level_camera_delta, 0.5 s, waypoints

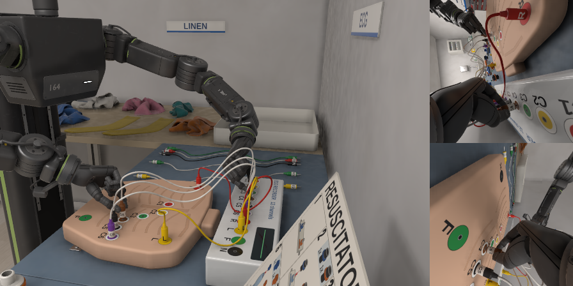R -201 360 686, 66 63 -41, 54 -2 84, 0, tips 13 30 104, 13 49 105, 6 38 53, -8 36 47, -19 35 43. L 79 341 749, 48 63 -61, 80 -3 60, 0, tips 13 -30 104, 13 -49 105, 6 -37 53, -8 -37 47, -18 -35 43. Base. Camera 431, 0 30 95, 100 0 0

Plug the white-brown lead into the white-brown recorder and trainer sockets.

R501505498500500501499t507534481i508465478m500500500r500500500l500500500 L503504499500500500499t506468481i508532479m500500500r500500500l500499500 B500500500
